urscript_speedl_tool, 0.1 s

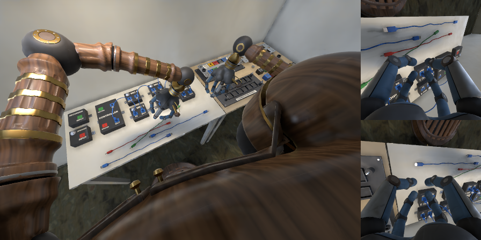R 207 599 520, -28 95 -16, -93 -23 28, 36, tips 0 -28 179, 27 0 179, 0 28 179, -27 0 179. L -134 608 365, -55 81 -20, -27 -40 -87, 35, tips 0 28 179, 28 0 179, 0 -28 179, -27 0 179. Base. Camera 758, 0 88 47, 100 0 0

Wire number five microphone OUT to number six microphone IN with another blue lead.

speedl(in_tool([0.035, -0.113, 0.043, 0.00, 0.00, -0.03]), a=5) # right
rq_move(208) # right
set_thumb([0.000, 0.000, 0.000]) # right
set_index([0.000, 0.000, 0.000]) # right
set_middle([0.000, 0.000, 0.000]) # right
set_ring([0.000, 0.000, 0.000]) # right
speedl(in_tool([0.166, 0.067, 0.150, -0.30, -0.31, 0.06]), a=5) # left
rq_move(209) # left
set_thumb([0.000, 0.000, 0.000]) # left
set_index([0.000, 0.000, 0.000]) # left
set_middle([0.000, 0.000, 0.000]) # left
set_ring([0.000, 0.000, 0.000]) # left
set_base([0.000, 0.000, 0.00])
